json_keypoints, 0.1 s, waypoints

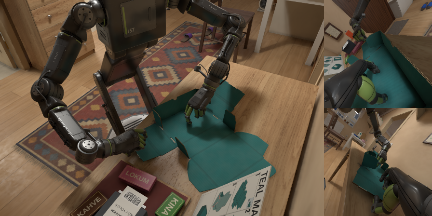R 448 -236 20, 3 52 -85, 4 85 52, 27, tips 15 19 106, 16 77 107, 6 44 74, -10 40 66, -21 39 60. L 450 51 17, 9 0 -100, -4 100 0, 66, tips 15 -5 124, 23 -82 124, 7 -89 125, -10 -40 65, -21 -39 59. Base. Camera 1005 -491 752, -62 41 -67, 57 82 -3
{"right": {"points": [444.7, -297.8, 122.9, 447.6, -255.5, 8.2, 449.4, -215.7, 32.4], "thumb": [14.6, 18.8, 105.7], "index": [16.1, 77.5, 107.3], "middle": [6.1, 43.6, 74.2], "ring": [-9.5, 40.0, 66.3], "little": [-21.3, 39.4, 59.7]}, "left": {"points": [438.9, 50.8, 136.7, 448.2, 93.7, 17.1, 451.6, 8.1, 17.3], "thumb": [14.5, -5.0, 124.3], "index": [22.8, -82.2, 124.4], "middle": [6.6, -89.0, 125.2], "ring": [-9.6, -40.4, 65.3], "little": [-21.3, -39.3, 58.5]}, "base": [0.0, 0.0, 0.000]}

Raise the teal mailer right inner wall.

{"right": {"points": [445.1, -290.3, 123.0, 447.8, -247.2, 8.8, 449.4, -209.6, 31.5], "thumb": [14.6, 21.2, 104.7], "index": [16.0, 76.5, 107.7], "middle": [6.1, 43.8, 74.1], "ring": [-9.7, 40.3, 65.2], "little": [-20.9, 39.0, 58.8]}, "left": {"points": [437.6, 50.6, 120.9, 446.3, 99.8, 3.2, 449.7, 11.6, -0.2], "thumb": [15.0, -5.8, 124.3], "index": [24.0, -88.9, 125.0], "middle": [6.5, -87.8, 125.3], "ring": [-9.7, -40.3, 64.0], "little": [-21.4, -39.3, 56.9]}, "base": [0.0, -0.1, -0.001]}
